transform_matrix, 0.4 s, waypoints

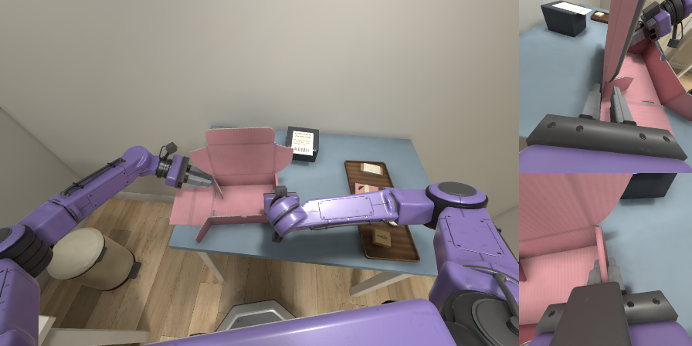R 475 -117 35, 71 -7 -71, -9 -100 0, 13. L 558 105 49, -13 -89 -44, -99 15 -1, 22. Base. Head -8 53. Camera 124 -11 634, 60 -8 -80, -14 -99 0
right matrix: 0.702 -0.095 0.706 0.475 -0.066 -0.996 -0.068 -0.117 0.709 0.002 -0.705 0.035; gripper: 0.013
left matrix: -0.075 -0.989 -0.130 0.558 -0.430 0.150 -0.890 0.105 0.900 -0.011 -0.437 0.049; gripper: 0.022
base: 0.000 0.000 0.000
head: -0.139 0.926

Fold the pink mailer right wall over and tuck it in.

right matrix: 0.702 -0.094 0.706 0.474 -0.066 -0.996 -0.067 -0.118 0.709 0.000 -0.705 0.035; gripper: 0.000
left matrix: -0.513 -0.817 -0.263 0.512 -0.508 0.536 -0.675 0.159 0.692 -0.212 -0.690 0.087; gripper: 0.014
